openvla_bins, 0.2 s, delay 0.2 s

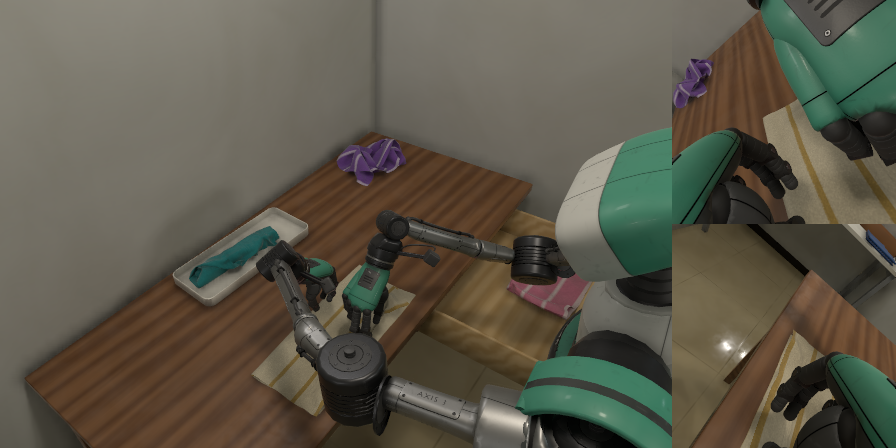R 73 213 1107, 5 78 63, -58 53 -61, 26, tips 15 26 124, 23 67 125, 6 67 125, -10 40 66, -22 39 59. L -32 170 1164, 3 78 63, -56 53 -63, 22, tips 15 -28 124, 24 -65 125, 6 -65 125, -10 -41 66, -21 -39 59. Base. Camera 1708, -4 -78 -62

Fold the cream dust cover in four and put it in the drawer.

128 128 128 128 128 128 68 128 128 128 128 128 128 128 128 128 128 128 128 128 128 128 128 128 128 128 128 128 59 128 128 128 128 128 128 128 128 128 128 128 128 128 128 128 133 129 128
